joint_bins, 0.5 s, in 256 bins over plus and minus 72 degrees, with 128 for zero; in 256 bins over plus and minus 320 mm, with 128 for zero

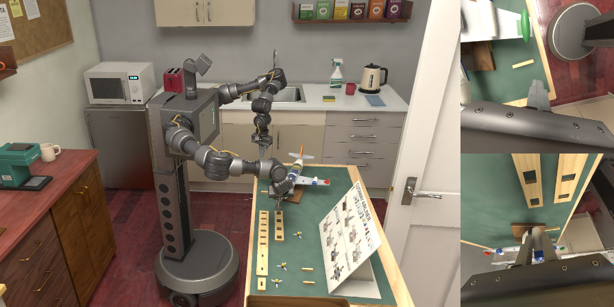R joints 92 42 -104 77 -56 42 28, 574 -236 122, -14 66 -74, -96 -27 -6, 19. L joints 110 16 -110 128 -68 6 93, 397 120 134, 0 0 -100, -96 29 0, 0. Torso joints 744. Base. Camera 821 -1629 1080, -29 84 -46, 95 32 -2

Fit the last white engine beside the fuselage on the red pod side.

137 120 123 134 146 126 67 21 128 128 128 128 128 128 128 0 128 128 128 128
